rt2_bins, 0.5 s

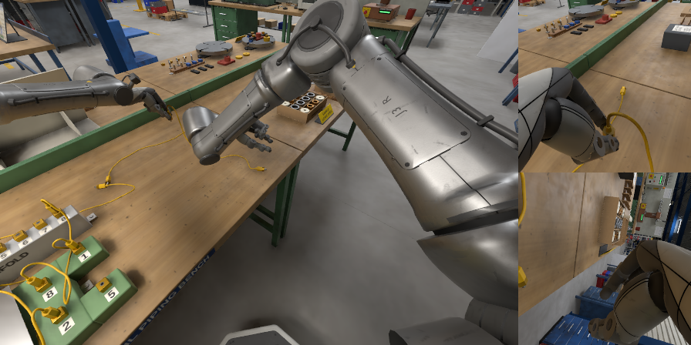R 653 -119 122, -27 -80 -53, 95 -31 0, 16, tips 15 28 134, 17 73 135, 7 47 80, -11 43 71. L 852 219 143, 3 -50 -87, -100 -3 -2, 0, tips 17 -39 135, 17 -63 137, 7 -49 67, -11 -47 60. Base. Head -9 46. Camera 137 -10 537, 68 -11 -72, -15 -99 0

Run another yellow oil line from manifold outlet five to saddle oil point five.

0 137 158 93 125 129 127 216 128 128 128 128 128 128 128 128 128 128 128 128 127 128 134 125 131 131 255 128 128 128 128 128 128 128 128 128 128 128 128 128 128 128 128 128
